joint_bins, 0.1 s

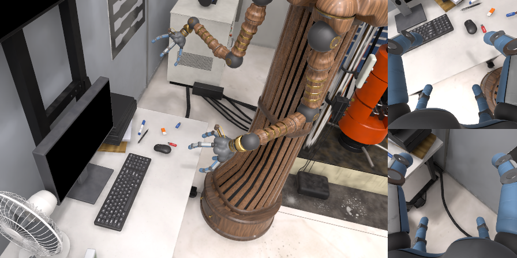R joints 82 7 -10 98 39 -87 59, 415 -742 307, 66 -5 -75, -47 -81 -35, 195, tips 0 -110 179, 109 0 179, 0 109 179, -109 0 179. L joints 8 -20 7 115 45 -74 56, 506 181 258, 49 -54 -68, -38 -84 39, 163, tips 0 93 179, 90 0 179, 0 -90 179, -90 0 179. Torso joints 650. Camera 1068 1128 1407, -34 -66 -67, -92 37 10

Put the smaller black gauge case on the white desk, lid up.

128 128 128 128 128 128 128 255 128 128 128 128 128 128 128 128 128 128 128 128 125 130 115 127 107 131 150 193 128 126 128 125 128 128 128 131 128 131 128 128 128
